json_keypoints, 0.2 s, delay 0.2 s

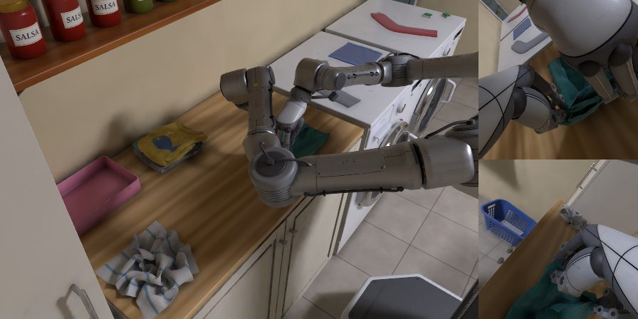R 562 158 117, -1 10 -100, -2 100 10, 0, tips 18 48 131, 26 61 135, 6 59 134, -11 56 132. L 670 161 117, 0 9 -100, -3 100 9, 0, tips 19 -51 131, 26 -63 136, 5 -60 135, -11 -55 131. Base. Camera 55 969 915, 49 -56 -67, -76 -65 0
{"right": {"points": [562.8, 146.5, 236.6, 562.3, 147.9, 116.2, 561.9, 167.8, 118.1], "thumb": [18.4, 48.1, 130.7], "index": [25.7, 61.1, 135.0], "middle": [6.3, 59.5, 133.8], "ring": [-11.1, 56.2, 131.7]}, "left": {"points": [670.3, 150.2, 236.6, 669.6, 171.0, 118.0, 670.2, 151.1, 116.2], "thumb": [18.9, -50.9, 131.3], "index": [26.0, -62.9, 136.3], "middle": [5.2, -59.6, 134.9], "ring": [-11.1, -54.6, 131.5]}, "base": [0.0, 0.0, 0.000]}

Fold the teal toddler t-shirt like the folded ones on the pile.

{"right": {"points": [563.7, 111.9, 248.7, 563.1, 117.6, 128.4, 562.5, 137.5, 131.0], "thumb": [21.4, 74.6, 115.9], "index": [21.1, 39.6, 125.0], "middle": [5.9, 51.3, 129.5], "ring": [-11.1, 56.8, 131.6]}, "left": {"points": [671.3, 116.1, 248.4, 670.6, 140.9, 130.6, 671.1, 121.1, 128.1], "thumb": [21.9, -78.9, 115.1], "index": [20.7, -38.4, 125.1], "middle": [5.5, -48.7, 129.4], "ring": [-11.1, -54.5, 131.5]}, "base": [0.1, 0.0, 0.000]}
